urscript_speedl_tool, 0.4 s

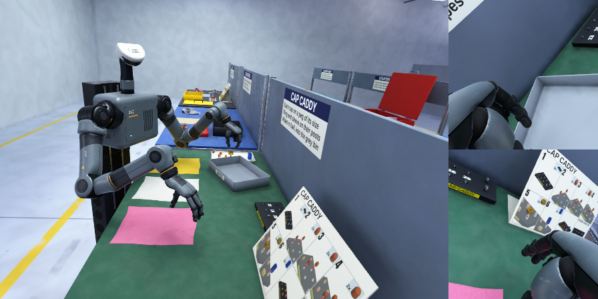R -107 535 844, 0 100 0, 91 0 -42, 96, tips 17 -13 122, 29 106 123, 6 107 125, -18 107 121. L 83 478 1449, -1 100 0, -97 -1 26, 19, tips 17 -20 124, 25 -66 125, 6 -44 75, -13 -40 67. Base. Camera 665, 2 33 94, 100 -6 0

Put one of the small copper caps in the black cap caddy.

speedl(in_tool([0.000, 0.000, 0.000, 0.00, 0.00, 0.00]), a=5) # right
rq_move(0) # right
set_thumb([0.000, 0.000, 0.000]) # right
set_index([0.000, 0.000, 0.000]) # right
set_middle([0.000, 0.000, 0.000]) # right
set_ring([0.000, 0.000, 0.000]) # right
speedl(in_tool([-0.170, 0.032, 0.031, 0.01, 0.00, -0.21]), a=5) # left
rq_move(223) # left
set_thumb([0.000, 0.003, 0.002]) # left
set_index([0.002, -0.022, 0.004]) # left
set_middle([0.000, -0.001, 0.000]) # left
set_ring([0.000, 0.000, 0.001]) # left
set_base([0.000, 0.000, 0.000])
